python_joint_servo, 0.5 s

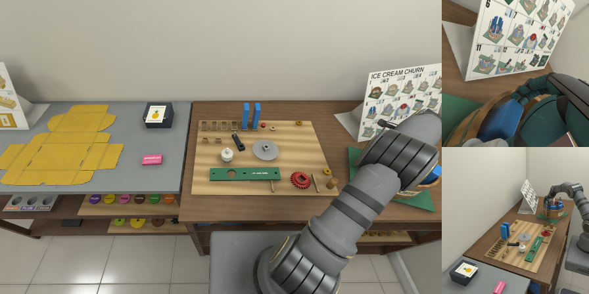R joints 43 46 -12 68 17 31 -10, 467 -459 979, 1 1 -100, 65 -76 0, 64, tips 12 1 105, 20 77 105, 6 77 105. Torso joints 577. Base. Head 0 52. Camera 15 158 1542, 61 0 -79, 0 -100 0
arm.servo_j([0.748, 0.799, -0.206, 1.185, 0.289, 0.537, -0.172])
arm.gripper.move(0.064)
arm.move_thumb(0.012, 0.001, 0.105)
arm.move_index(0.020, 0.077, 0.105)
arm.move_middle(0.006, 0.077, 0.105)
torso.move(0.577)
base.move(0.000, 0.000, 0.000)
head.move(-0.001, 0.909)

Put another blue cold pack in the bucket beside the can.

arm.servo_j([0.668, 0.746, -0.199, 1.143, 0.266, 0.635, -0.140])
arm.move_middle(0.006, 0.078, 0.105)
head.move(-0.003, 0.908)
